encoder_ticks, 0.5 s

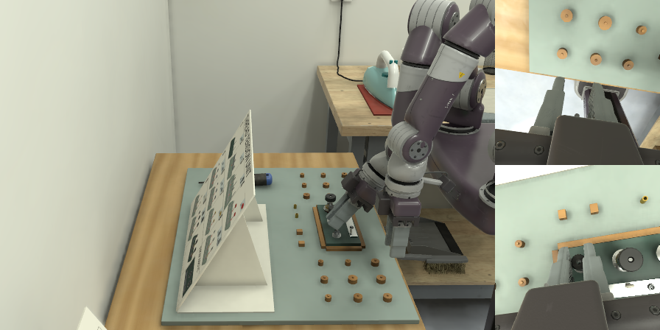R joints -51 34 18 118 63 -30 -15, 394 63 70, 59 2 -81, 2 -100 -1, 17. L joints 13 -4 37 123 0 24 -13, 303 247 123, 0 0 -100, 0 -100 0, 32. Torso joints 704. Base. Camera 604 1219 781, -1 -90 -44, -100 1 0
1471,2435,2250,3386,2762,1705,1872,17,2197,2006,2466,3445,2044,2320,1900,32,704,0,0,2048

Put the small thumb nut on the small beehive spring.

1470,2443,2257,3378,2751,1701,1885,10,2197,2007,2466,3443,2044,2320,1900,32,704,0,0,2048
